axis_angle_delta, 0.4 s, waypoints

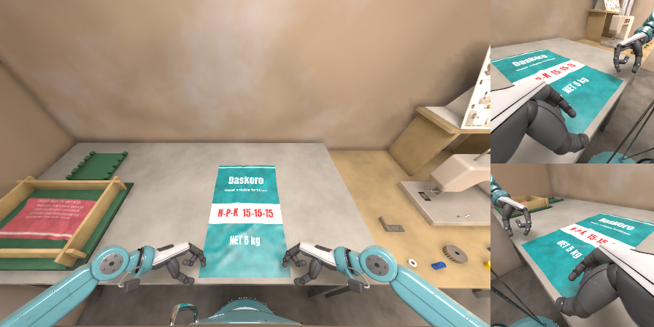R 242 -139 35, -40 56 -73, 86 51 -8, 21, tips 15 22 124, 15 72 125, 6 44 74. L 243 145 35, -40 -56 -73, -86 51 8, 20, tips 15 -22 124, 15 -71 125, 6 -44 75. Base. Head 0 46. Camera 134 0 610, 70 0 -72, 0 -100 0

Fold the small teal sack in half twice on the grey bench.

right position: -0.1 0.1 -4.4; gripper: 2.1; thumb: 0.0 0.0 0.0; index: 0.0 -0.1 0.0; middle: 0.0 0.0 0.0
left position: -0.1 -0.1 -4.3; thumb: 0.0 0.0 0.0; index: -0.1 0.0 0.0; middle: 0.0 0.0 0.0
base: 0.0 0.0 0.0
head: 0.2 0.0
